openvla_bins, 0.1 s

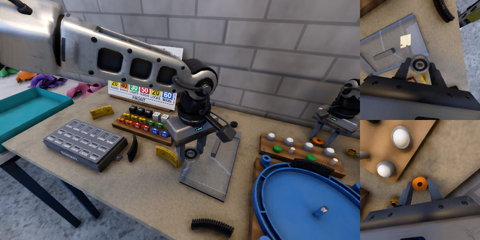R 535 73 587, 0 78 62, -45 -56 70, 37. L 29 88 411, 0 78 63, -88 30 -37, 47. Base. Camera 446, 0 -78 -63

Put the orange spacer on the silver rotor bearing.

124 114 116 128 129 129 64 128 128 128 128 128 128 87 128 128 128
